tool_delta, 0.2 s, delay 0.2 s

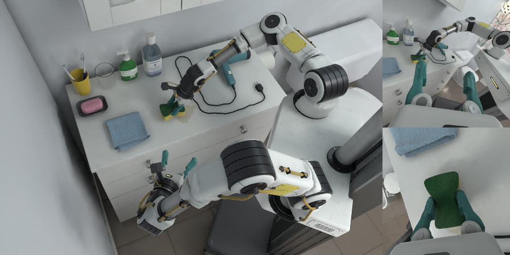R -10 1054 742, -44 88 -16, -35 0 94, 36. L 17 818 398, 33 13 94, 94 -13 -31, 72. Camera 1103, 5 85 52, 100 -6 0

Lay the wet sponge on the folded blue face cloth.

R522499483500500500498 L500501500500500500500
